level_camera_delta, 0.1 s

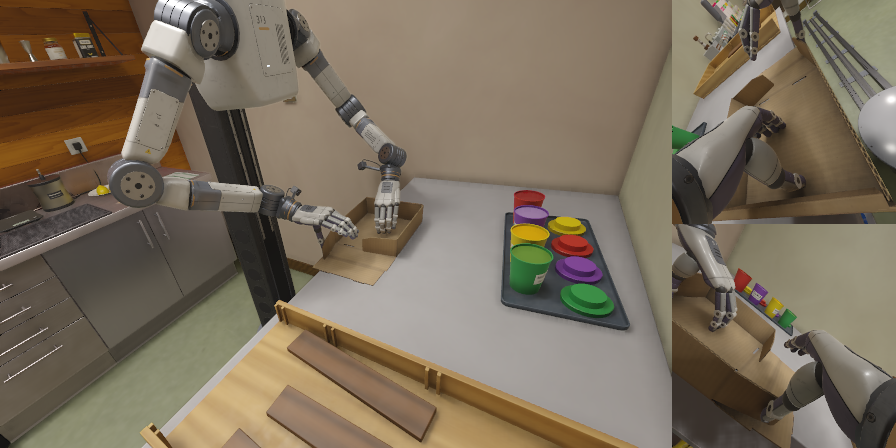R -49 446 734, 45 88 -16, 82 -48 -30, 96, tips 15 -13 123, 21 105 124, 4 106 125, -13 107 121, -28 104 102. L 98 496 885, 0 100 -1, 35 1 94, 82, tips 17 3 124, 21 -94 126, 5 -94 124, -13 -94 121, -27 -94 107. Base. Camera 512, -6 48 88, 99 13 0

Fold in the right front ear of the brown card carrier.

R541501488500510501500t500500501i500502499m500500500r500500500l500500500 L500520506502500500485t499482501i500507501m499505501l500499500 B500500500
